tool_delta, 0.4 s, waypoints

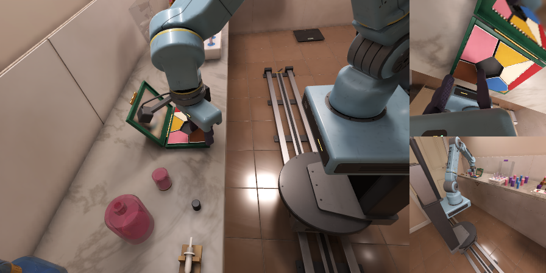R -63 345 345, 0 100 1, -62 -1 79, 46. Base. Camera 1261, -9 74 67, 99 12 0

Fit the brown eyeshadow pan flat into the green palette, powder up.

R501499500501500500515 B500500500
